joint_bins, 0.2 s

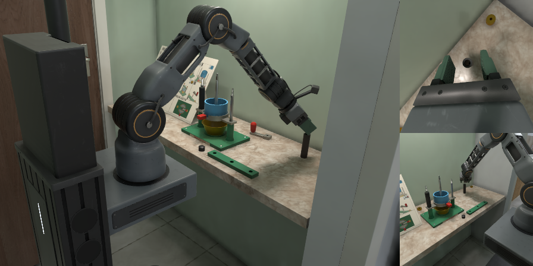R joints 8 37 99 -84 22 -73, 637 -154 125, 55 -46 -69, -65 -76 -1, 54. Torso joints 460. Base. Camera -402 -776 591, 60 69 -40, 76 -65 2

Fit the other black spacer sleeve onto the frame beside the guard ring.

127 136 127 112 129 147 146 128 128 128 128
